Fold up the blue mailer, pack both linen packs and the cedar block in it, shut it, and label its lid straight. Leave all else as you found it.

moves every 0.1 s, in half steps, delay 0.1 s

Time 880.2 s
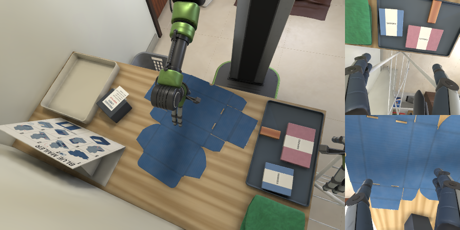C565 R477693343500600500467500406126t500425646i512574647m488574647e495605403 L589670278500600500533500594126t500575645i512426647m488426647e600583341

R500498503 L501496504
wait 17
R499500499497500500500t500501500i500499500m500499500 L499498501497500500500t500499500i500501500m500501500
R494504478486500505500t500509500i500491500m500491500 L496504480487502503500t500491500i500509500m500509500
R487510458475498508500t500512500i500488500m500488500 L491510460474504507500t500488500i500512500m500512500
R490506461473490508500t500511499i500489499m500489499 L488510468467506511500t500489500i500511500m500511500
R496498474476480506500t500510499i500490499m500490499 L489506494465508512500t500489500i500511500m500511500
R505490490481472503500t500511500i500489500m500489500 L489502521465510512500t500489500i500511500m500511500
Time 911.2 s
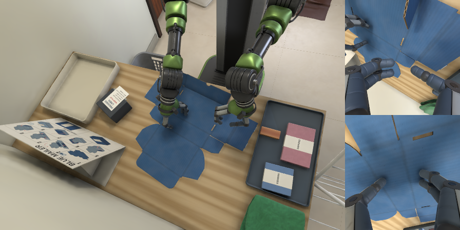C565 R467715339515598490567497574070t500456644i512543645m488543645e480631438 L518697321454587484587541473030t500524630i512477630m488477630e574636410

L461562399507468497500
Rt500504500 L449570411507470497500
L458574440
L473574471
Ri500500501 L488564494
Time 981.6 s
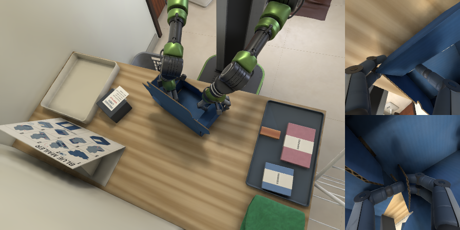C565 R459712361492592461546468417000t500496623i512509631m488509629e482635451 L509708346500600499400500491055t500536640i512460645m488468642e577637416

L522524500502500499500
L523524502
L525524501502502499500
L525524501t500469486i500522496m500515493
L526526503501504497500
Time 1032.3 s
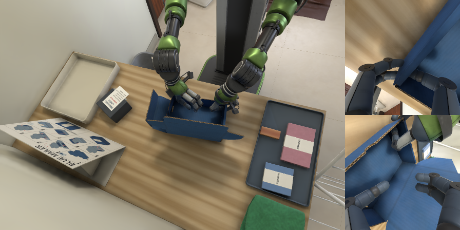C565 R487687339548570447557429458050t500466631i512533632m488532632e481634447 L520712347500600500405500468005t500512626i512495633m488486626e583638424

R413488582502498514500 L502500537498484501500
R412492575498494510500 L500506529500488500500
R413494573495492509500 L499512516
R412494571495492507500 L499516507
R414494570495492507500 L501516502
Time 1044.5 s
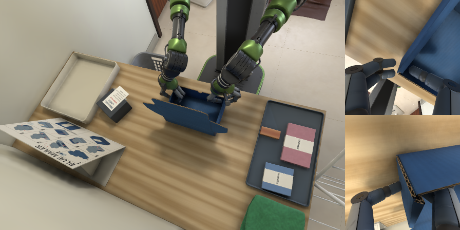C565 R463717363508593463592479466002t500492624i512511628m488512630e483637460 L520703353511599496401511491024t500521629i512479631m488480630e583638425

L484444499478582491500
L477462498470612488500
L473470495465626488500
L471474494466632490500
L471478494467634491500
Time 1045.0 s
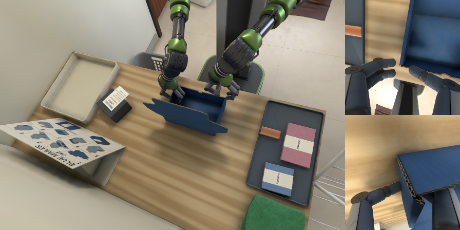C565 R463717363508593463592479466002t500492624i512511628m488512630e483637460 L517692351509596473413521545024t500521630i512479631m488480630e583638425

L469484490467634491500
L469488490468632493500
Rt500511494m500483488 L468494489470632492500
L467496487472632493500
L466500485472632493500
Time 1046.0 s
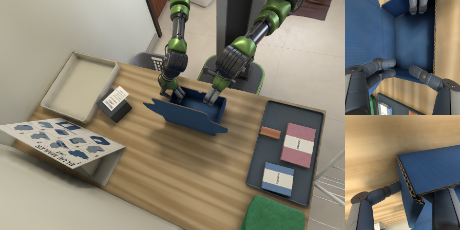C565 R463717363508593464592479466002t500492624i512511628m488512629e483637460 L504690346452583471549552570024t500521630i512479631m488480630e576637416

L433500485484620494500
L405500488477608509500
L380502491471598523500
L369502494473586533500
L362504504479568539500
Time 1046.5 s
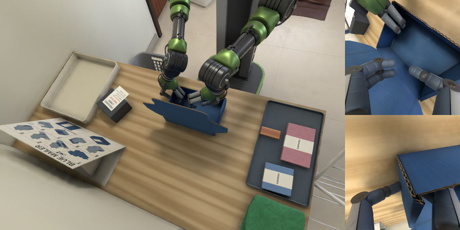C565 R463717363508593464592479466002t500492624i512511628m488512629e483637460 L487691343441581505581559501024t500521630i512479631m488480630e562633403

L358506514489548543500
L360508527499526545500
Rt500511495i500490494m500482487 L367510532507512543500
L388512534509504533500
L414514528
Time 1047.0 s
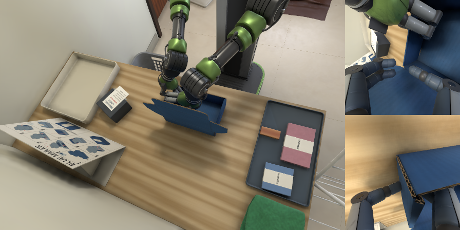C565 R463717363508593464592479466002t500492625i512511628m488512629e483637460 L459692346425563520559578478024t500521630i512479631m488480630e552628397

L447510519503498510500
hold
hold
hold
hold
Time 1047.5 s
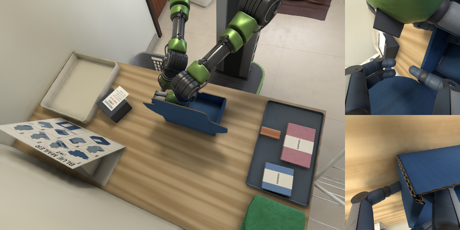C565 R463717363508593464592479466002t500492625i512511628m488512629e483637460 L450694349421557521554582480024t500521630i512479631m488480630e549626396

hold
hold
L503500501
hold
L503498501
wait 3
L503510501
L504520503500502500500
L505528502
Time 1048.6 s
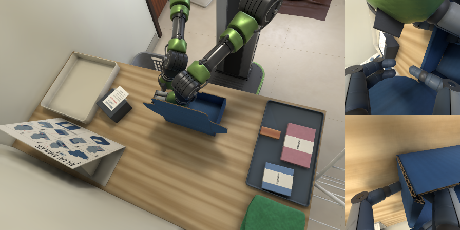C565 R463717363508593464592479466002t500492625i512511628m488512629e483637460 L451694349421557521554582480024t500521630i512479631m488480630e549626396

L505530502500504500500
Rt500510496m500482486 L507526501t500502501
L507526501t500505502
L508524503t500509504
L508524503t500512506
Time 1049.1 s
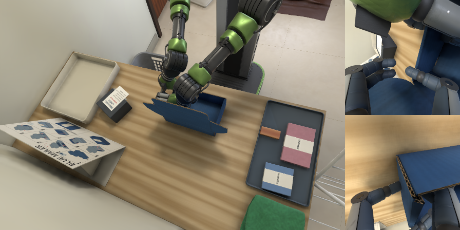C565 R463717363508593463592479466002t500492625i512511628m488511629e483637460 L451698349421557522553582479016t500513625i512479631m488480630e548625395

L511524504t500515508
L511526504t500517509
L513528505t500520509
L513530505t500523510
L514532507t500525511
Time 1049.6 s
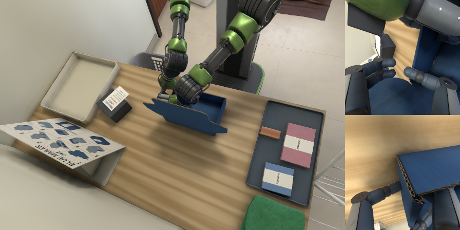C565 R463717363508593463592479466002t500492625i512511628m488511629e483637460 L452699349421557521553582478014t500511624i512479631m488480630e548625394

L512534507t500528511
Lt500530512
Lt500533512
L511532508t500535512
Lt500537512
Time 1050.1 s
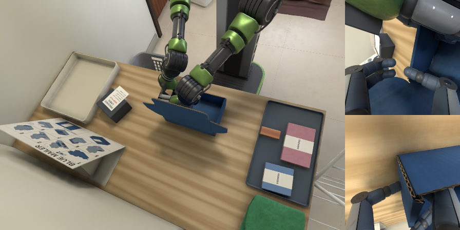C565 R463717363507593463592479466002t500492625i512511629m488512630e483637459 L453699348421557521553582478014t500511624i512479631m488480630e548625394

Lt500538511
hold
Lt500537511
hold
Rt500509497m500481484
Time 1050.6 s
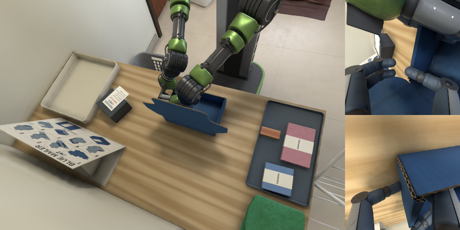C565 R463717363508593464592479466002t500492624i512512629m488512630e483637459 L453699348421558521553582478016t500513624i512479631m488480630e548625394

hold
Rt500507498i500492494m500485489 L511530508t500540510i500497500m500497500
R501502502t500502499i500497498m500494496 L507512505t500549507i500489500m500488501
R501500502t500499500i500501500m500501500 L505492502t500559512i500481510m500480511
R501496502t500498500i500502500m500501500 L512478501t500564513i500476515m500475516
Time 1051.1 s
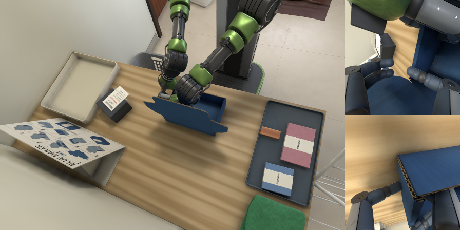C565 R463717363508593464592479466004t500492624i512513630m488513631e483637459 L452697348421558521554582478028t500519626i512473632m488473632e548625394

R501494502t500497500i500503499m500502499 L524470500t500565507i500474513m500474513
R500496500t500496500i500503499m500503499 L553476495498500496500t500567496i500478506m500478505
R499494498t500486503i500512500m500512499 L582484490496500491500i500485501m500486501
R499474498t500483504i500513501m500516499 L612494484492498484500t500545489
R500446504t500486503m500511500 L615468476486496485500t500490505
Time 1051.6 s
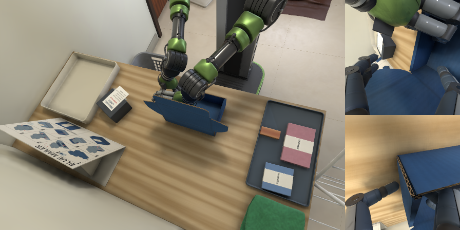C565 R463716363508593464591479466023t500482626i512521630m488521630e483638460 L460692347423561520557579478126t500588636i512439647m488439647e554629398

R499426512t500492502m500505500 L626472482484494481500t500476511i500499500
R498416514 L626474482484494481500t500477509m500499500
R497416512t500498501 L627476477486494480500
R494418510500504496500 L625478474487494477500
R482430513495522476500 L625468474489498477500
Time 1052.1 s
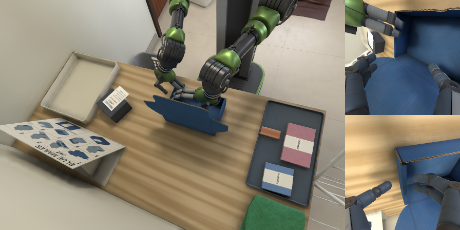C565 R462702365508593463591479466041t500470629i512528630m488529630e484638464 L484686342431571511567569473111t500565645i512437647m488437647e566634406

R467442520491544453500 L626462475491500476500
R454452520487562435500 L628470470494502474500
R446458512484570425500 L629488465495502471500
R442462503483574422500 L632510457495502471500
R438464496482574420500 L632522452494500469500
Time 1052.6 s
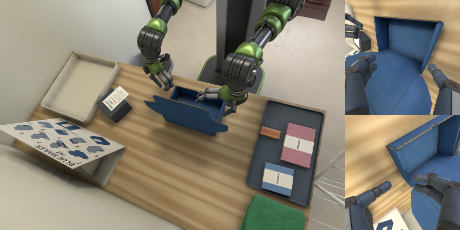C565 R454690367527582449557444440041t500470629i512528630m488529630e481638465 L512682335445583507578554469110t500565645i512437647m488437647e574636409

R438468492482572420500 L632528448496500469500
R439468487482572420500 L632530448496500469500
R439470485484570419500 L632530448496500469500
R439470485484570419500 L632530448496500469500
R439470485484568419500 L632530448496500469500
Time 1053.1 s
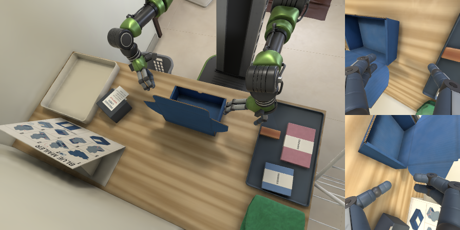C565 R444685364534560428495424435041t500470629i512528630m488529630e477637463 L535688325461592505587538468110t500565645i512437647m488437647e576636408

R442470486484568419500 L632530448496500469500
R441470484485566417500 L633530450494500469500
R444472485484562419500 L632530448494502469500
R459480489487544440500 L632530448494502469500
R478488495493526466500 L632532448496502469500
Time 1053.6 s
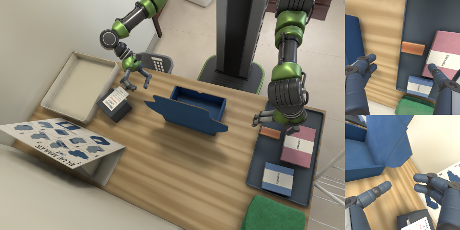C565 R431678360522533408428442462041t500470629i512528630m488529630e470636461 L564694314483598502593517466110t500565645i512437647m488437647e578635402

L632532448496502469500
R498496501 L625528451495502471500
L592520465497502479500
L553510481
L522504494
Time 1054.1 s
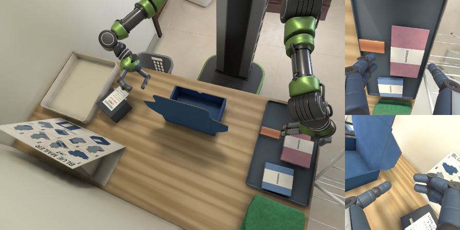C565 R430677360520531407423446466041t500470629i512528630m488529630e470636461 L586700305499600501594501465110t500565645i512437647m488437647e581633396

hold
hold
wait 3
R503498501
hold
hold
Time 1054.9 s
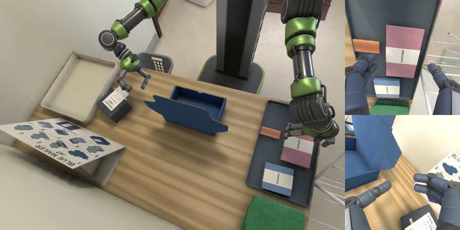C565 R430677360520531407423446466041t500470629i512528630m488529630e470636461 L587700305500600500594500465110t500564645i512437647m488437647e581633396

hold
L493522486500502500500t500499500i500501500
L485544474t500494501i500504501m500504501
L484562470500504500500t500499500i500501500m500501500
L488568479t500494501i500505501m500505501
L493560490t500501500i500499500m500500499
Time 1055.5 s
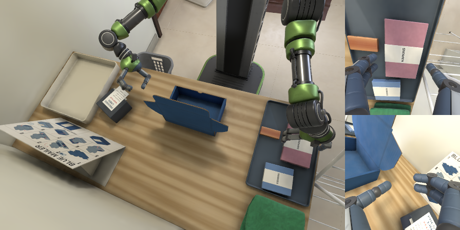C565 R430677360520531407423446466041t500470629i512528630m488529630e470636462 L585705302500600501593500464105t500561646i512439647m488439647e580631391

L497546499
R502498504 L499528503t500503499
hold
L501504502m500499500
hold
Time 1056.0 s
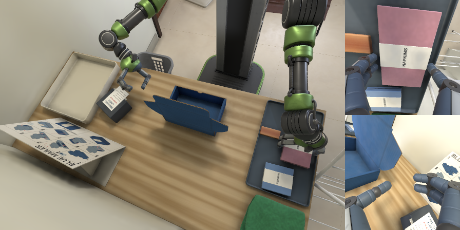C565 R430677360520531407423446466041t500470629i512528630m488529630e470636462 L584714300500600501593500463106t500562646i512439647m488439646e579630387

hold
Lt500495500i500504499m500506500
L501502502
Lt500495500i500504500m500506500
L501502502t500495500i500505500m500506500
L501502502t500500501i500506500m500501500
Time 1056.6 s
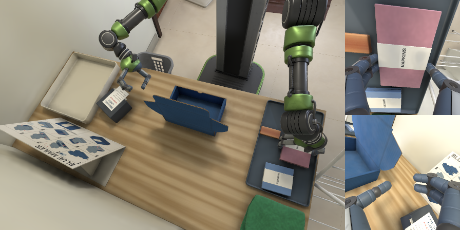C565 R430677360520531407423446466041t500470629i512528630m488529630e470636462 L584714300500600500593500463098t500558645i512443646m488443646e579630387

Lt500498500i500501500m500502500
Lt500491501i500504501m500506501
Lt500484500i500509501m500511501
Lt500481500i500513501m500515501
Lt500482501i500513501
R501498502
L499498503
